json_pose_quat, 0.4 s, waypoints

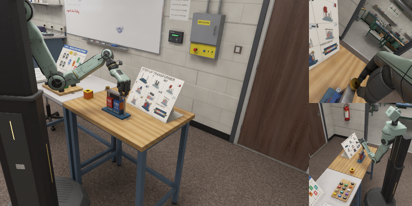R 159 -519 1052, -5 -3 -100, -64 -76 5, 0, tips 12 44 146, 22 70 149, 8 54 76, -14 52 67. Base. Camera -1127 -687 1569, 92 -2 -40, 1 -100 7
{"arm": {"position": [0.159, -0.519, 1.052], "rotation": [0.021, 0.939, -0.343, -0.017], "gripper": 0.000, "thumb": [0.012, 0.044, 0.146], "index": [0.022, 0.070, 0.149], "middle": [0.008, 0.054, 0.076], "ring": [-0.014, 0.052, 0.067]}, "base": [0.000, 0.000, 0.000]}

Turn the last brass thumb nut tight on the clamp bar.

{"arm": {"position": [0.166, -0.523, 1.052], "rotation": [0.020, 0.940, -0.340, -0.008], "gripper": 0.002, "thumb": [0.013, 0.042, 0.146], "index": [0.022, 0.070, 0.148]}, "base": [0.000, 0.000, -0.001]}
